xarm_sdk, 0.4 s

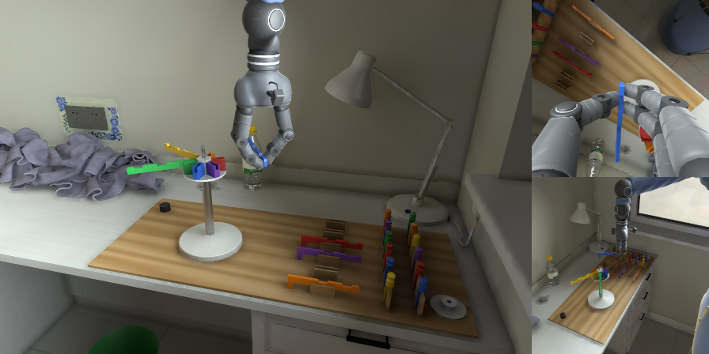R 641 -420 276, 2 4 -100, -53 85 2, 0, tips 0 -11 175, 15 11 177, -15 11 178. Base. Camera -56 -615 558, 88 24 -41, 25 -97 -1
arm.set_servo_cartesian([640.5, -419.8, 276.1, 178.9, 2.0, -148.2])
arm.set_gripper_position(0)
arm.move_thumb(0.0, -11.3, 175.2)
arm.move_index(15.2, 10.8, 177.2)
arm.move_middle(-15.2, 11.0, 177.6)
base.move(0.0, 0.0, 0.0)

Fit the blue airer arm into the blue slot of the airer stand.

arm.set_servo_cartesian([578.4, -330.1, 315.6, 176.7, 0.6, -170.3])
arm.move_thumb(0.0, 14.4, 161.2)
arm.move_index(15.2, -11.2, 166.3)
arm.move_middle(-15.2, -10.8, 167.4)
